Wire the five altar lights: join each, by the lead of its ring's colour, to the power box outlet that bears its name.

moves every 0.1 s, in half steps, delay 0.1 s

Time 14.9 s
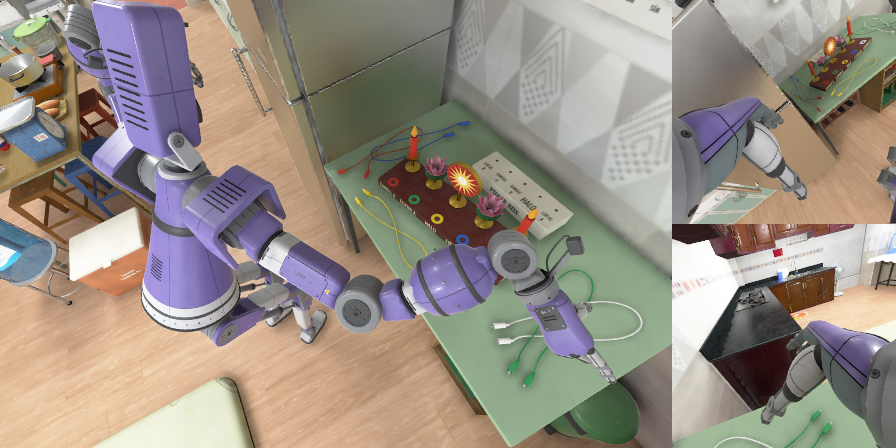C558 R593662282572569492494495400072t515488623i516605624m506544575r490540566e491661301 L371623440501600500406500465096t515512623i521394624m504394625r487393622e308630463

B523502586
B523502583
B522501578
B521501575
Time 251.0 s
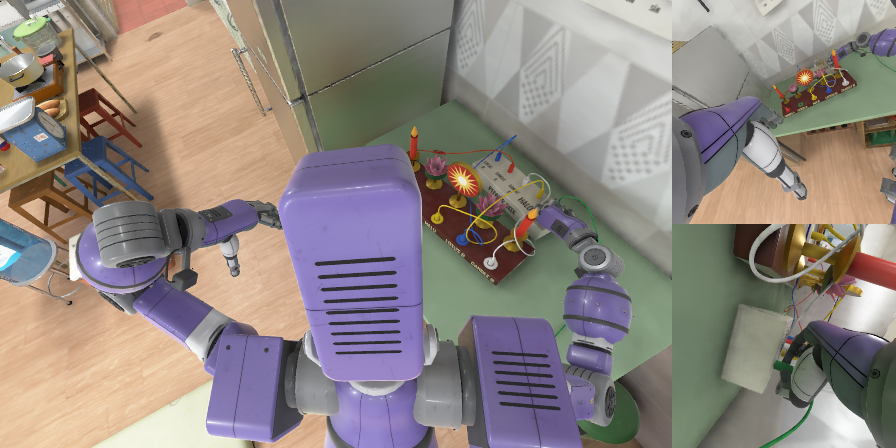C558 R625712373549534580415499552001t516535605i519557608m506545562r490544555e594701256 L445623314501600500436501423096t515512623i521394624m504394625r487393622e380630303

R501496501
R501494501500500497500
R501494501500500497500
hold
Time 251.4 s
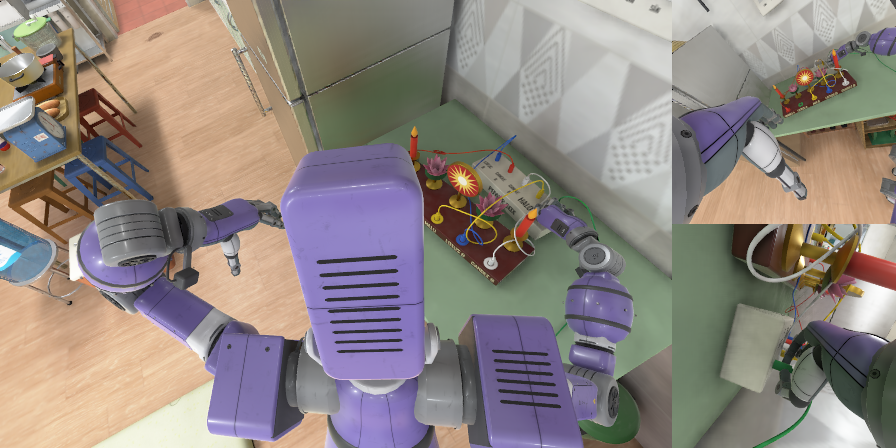C558 R625712373549535580415501552001t517535605i520557608m506545562r490544555e595700256 L445623314500600500436500423096t515512623i521394624m504394625r487393622e380630303

hold
Rt501511495i501488494
Rt500504498i500496498
Rt500499500i501500500
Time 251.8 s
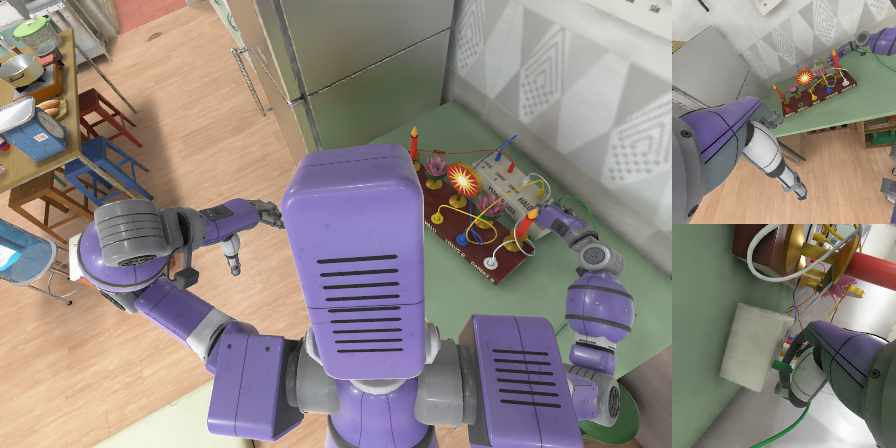C558 R625711373550534580415501552001t517535605i519557608m506545562r490544555e595700256 L445623314500600500436500423096t515512623i521394624m504394625r487393622e380630303

Rt500499500i501501500
Rt500498500i501502499
Rt500497501
Rt499494501i499506499m500499502r500499502
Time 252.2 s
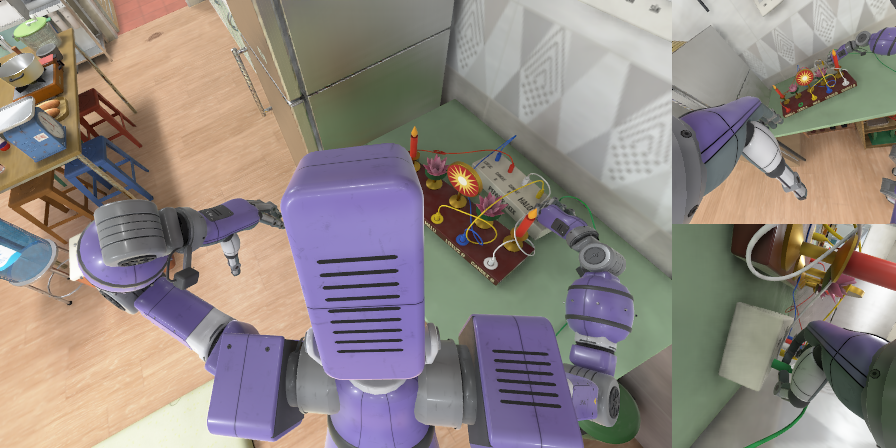C558 R625711373550534580415501552004t518533606i520560608m506545562r490544555e595700256 L445623314500600500436500423096t515512623i521394624m504394625r487393622e380630303

Rt499488501i498513500m500499506r500498505
Rt497485500i497516500r500497506
Rt498486506i497517506m500500506r500498507
Rt498486512i498513512m500500506r500499505
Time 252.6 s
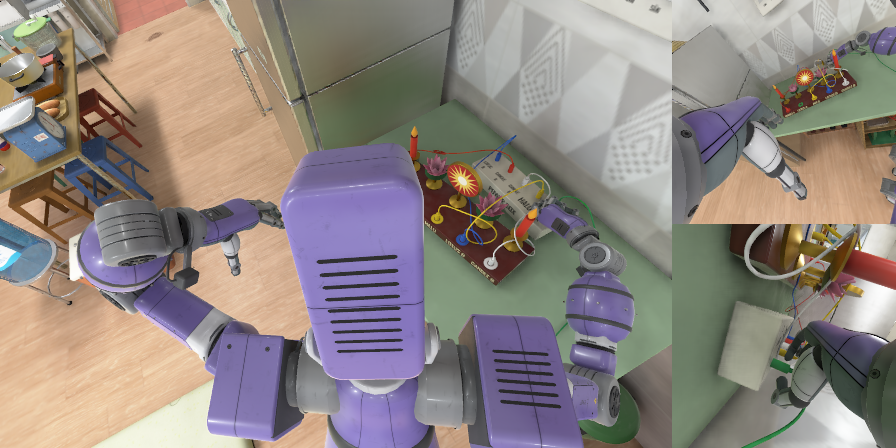C558 R625711373550534580415501552021t516522607i518571608m506544567r490541560e595700256 L445623314500600500436500423096t515512623i521394624m504394625r487393622e380630303

Rt500489512m500500505r500500504
Rt499493508i499505507m500500504
Rt500497503i499503503
Rt499499501
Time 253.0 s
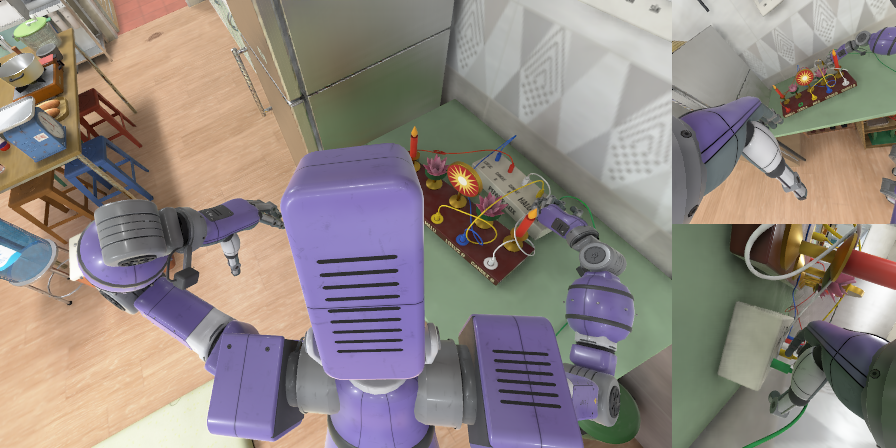C558 R625711373550534580415501552042t515507619i516585620m506544573r490541565e595700256 L445623314500600500436500423096t515512623i521394624m504394625r487393622e380630303

Rt501500500
hold
hold
R499498499
R498488496497500503500
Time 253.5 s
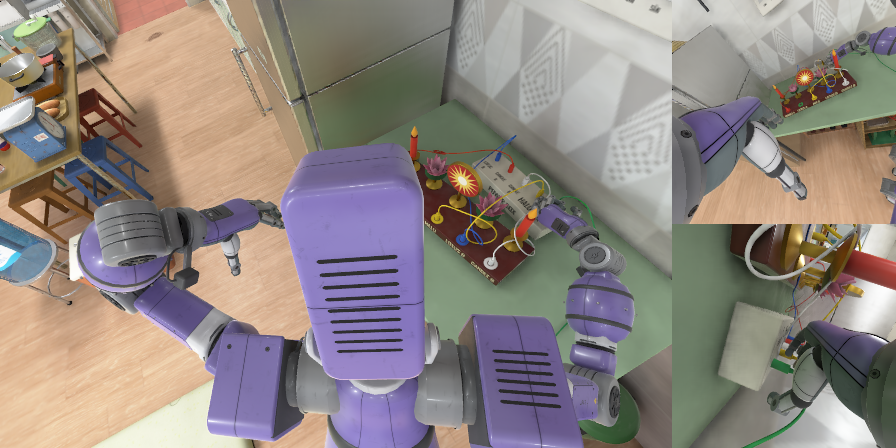C558 R625711373550534580415501552044t515507620i515587621m506544574r490541566e595700256 L445623314500600500436500423096t515512623i521394624m504394625r487393622e380630303

R497476494495502506500
R495472490486506512500
R491476486478510518500
R491478483474512522500
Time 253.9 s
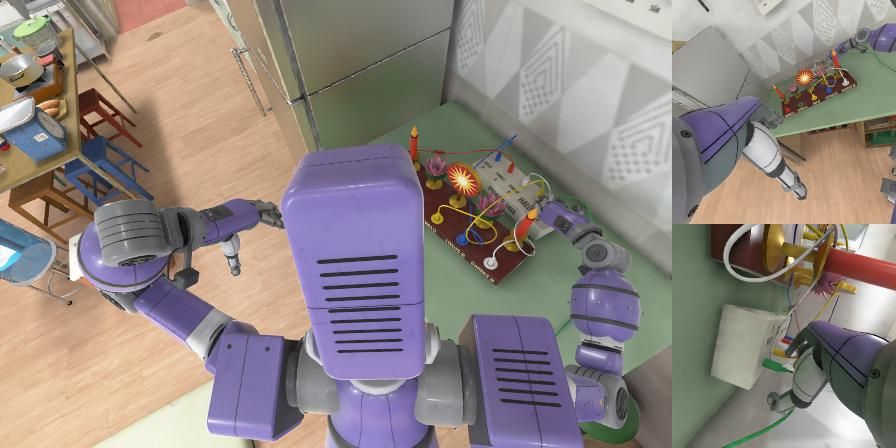C558 R624708372549538578415500553044t516507620i515587621m506544574r490541566e598697255 L445623314500600500436500423096t515512623i521394624m504394625r487393622e380630303

R491480483473512524500
R492482485473512524500
R491484486473512524500
R492484488474512525500
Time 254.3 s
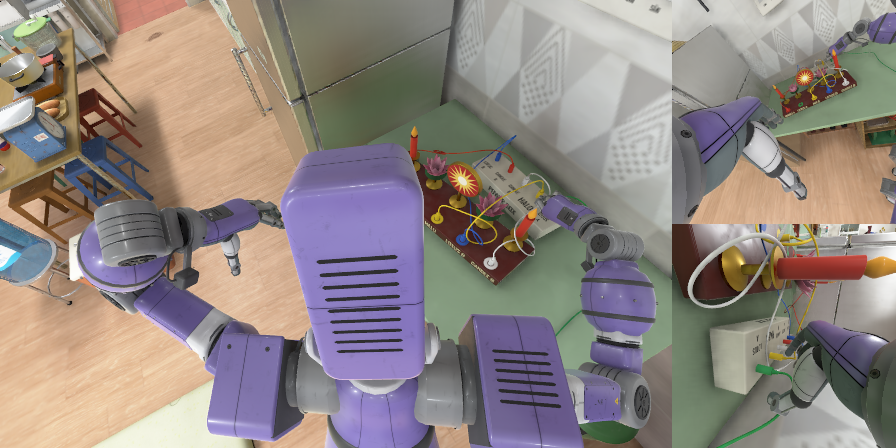C558 R622704368547561563421498561044t516507620i515587621m506544574r490541566e604691256 L445623314500600500436500423096t515512623i521394624m504394625r487393622e380630303

R492484488474512525500
R492484488473512524500
R491484486473510524500
R492484485473512524500
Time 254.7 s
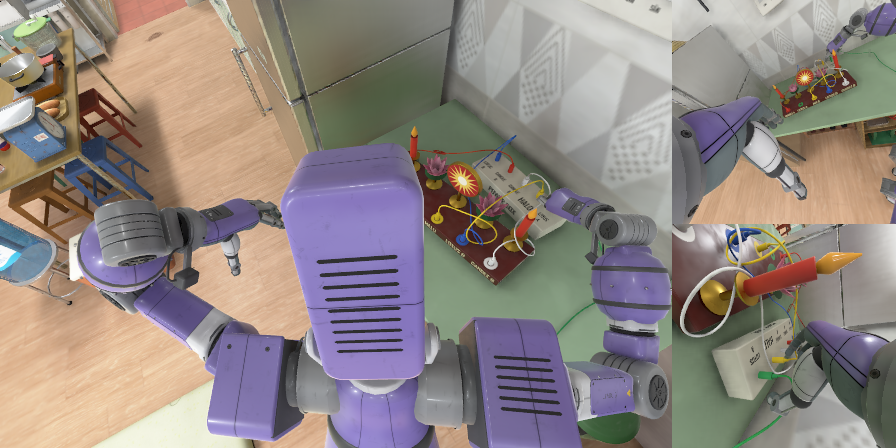C558 R620701365540580546427497569044t516507620i515587621m506544574r490541566e608685260 L445623314500600500436500423096t515512623i521394624m504394625r487393622e380630303

R492484485474512522500
R491484483475510521500
R491482483478510521500
R492482485482508516500
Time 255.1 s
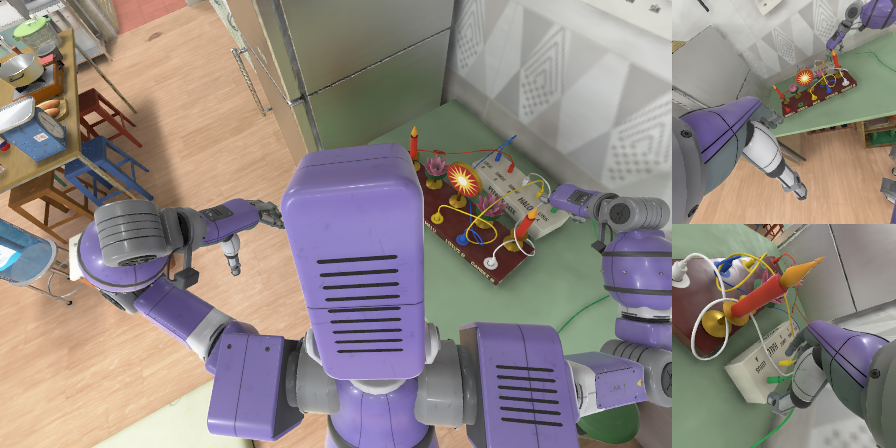C558 R618698361528592527433499575044t516507620i515587621m506544574r490541566e611679264 L445623314500600500436500423096t515512623i521394624m504394625r487393622e380630303

R492488488486506512500
R494492492
R498498496497500503500
R500500500
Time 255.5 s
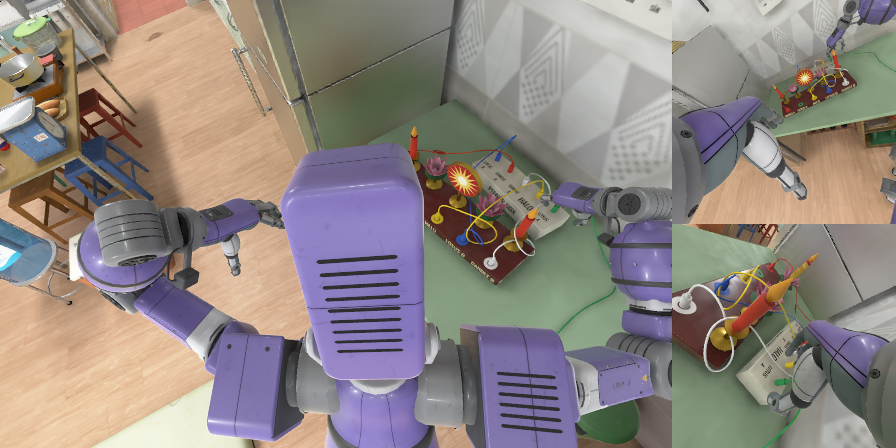C558 R616696358521596516437500578044t516507620i515587621m506544574r490541566e613676266 L445623314500600500436500423096t515512623i521394624m504394625r487393622e380630303

hold
hold
hold
Re508484491
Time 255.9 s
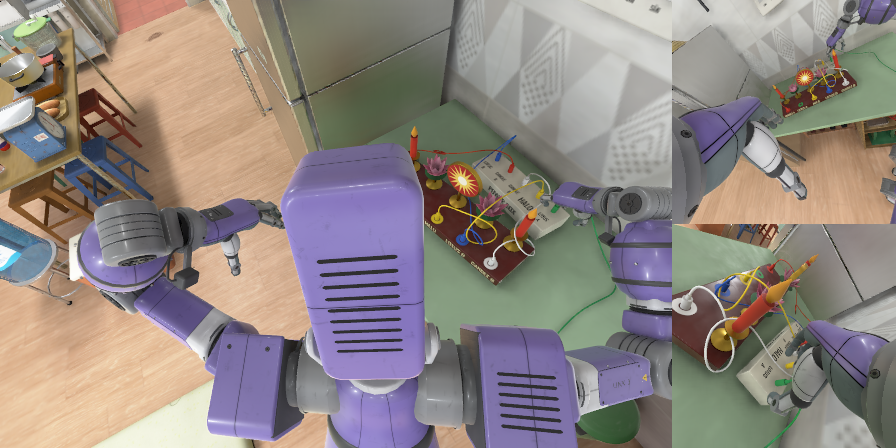C558 R616696357520597516437500578044t516507620i515587621m506544574r490541566e613676266 L445623314500600500436500423096t515512623i521394624m504394625r487393622e380630303

Re520460481
Re526444478
Re523444478
Re518448484
